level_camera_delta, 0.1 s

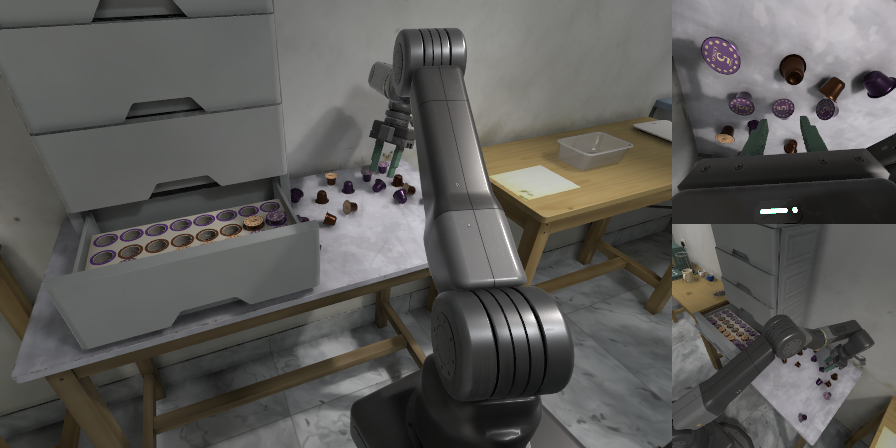R 119 477 943, -27 91 -31, 75 0 -66, 45. Base. Camera 536, 0 57 82, 100 1 0

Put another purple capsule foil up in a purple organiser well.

R499522499499499500500 B500500500
